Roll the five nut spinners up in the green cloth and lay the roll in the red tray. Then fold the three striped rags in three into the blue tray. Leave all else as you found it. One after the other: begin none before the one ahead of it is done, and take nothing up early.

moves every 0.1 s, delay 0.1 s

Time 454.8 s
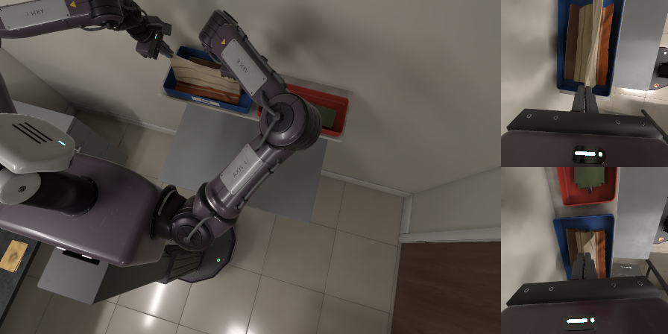C574 R489694393500596527473526407002e519614306 L434694409527595519474526407002e349619361

hold
hold
hold
R501501503 L501501502501500499500
R501503506501500500500 L501503506502500499500
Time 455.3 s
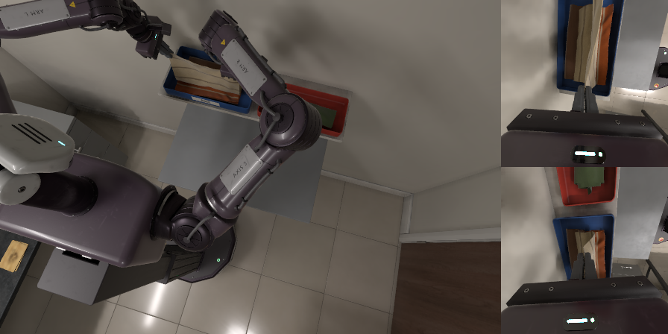C574 R489694393500596527473526407002e519614306 L434694409527594519474526407002e349619361

R501505507502500500500 L501505508
R502505508502500499500 L502505508502500500500
R503504508502500499500 L502504508
R502504507503500500500 L501504508502500499500
R501504507 L501504507502500499500
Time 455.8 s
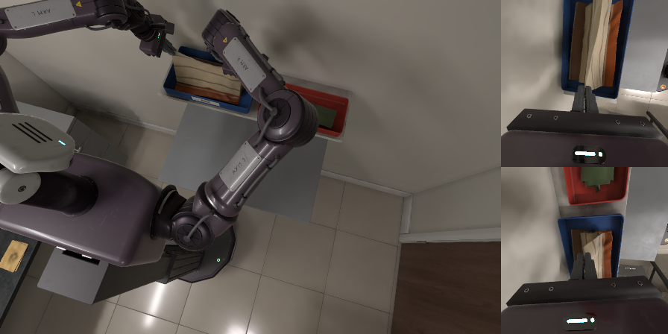C574 R491697398501595530473529408002e518615308 L436697414528594522474529408002e351621362

R501504507502500499500 L501504507502500499500
R502504508502500499500 L502504508502500500500
R501505507502500499500 L502505508502500500500
R501505507 L502505507502500499500
R502505506502500500500 L501505505502500499500
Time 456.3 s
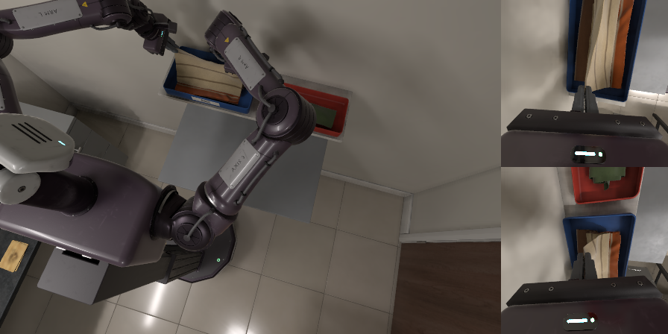C574 R492700403502594533474533409002e518617311 L437700419528593525474532409002e353623364

R502505505 L501505505
R501505505502500499500 L501505505502500499500e508502502
R501506505 L501505506
R501506505501500500500 L501505505
R501505506502500500500 L501506505501500500500
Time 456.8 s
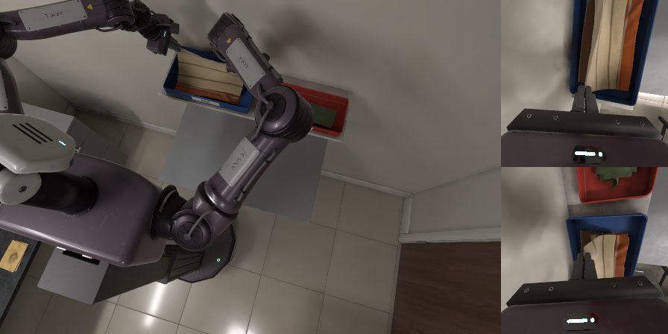C574 R493704407503593535474535410002e517620313 L438703423530592527474535410002e354624364

R502506505e500511508 L502506505502500500500
R502506505501500499500e500511508 L502506505
R502505505502500499500 L501506505502500499500
R501506505 L501506505
R501506505 L500506505
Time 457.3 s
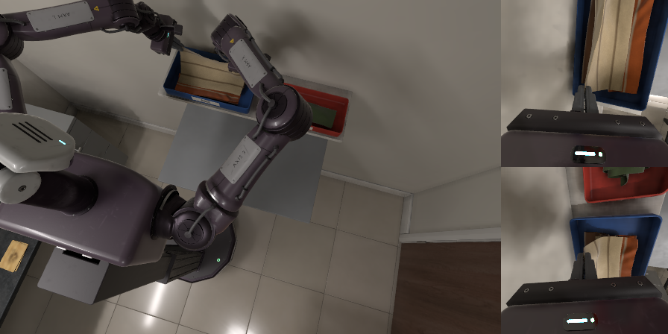C574 R494707410504592538474538411002e518623315 L439707427530591530475538411002e356626366

R500505504502500500500 L501505505501500500500
R501504503 L501504504502500500500
R501502501
hold
L499499498
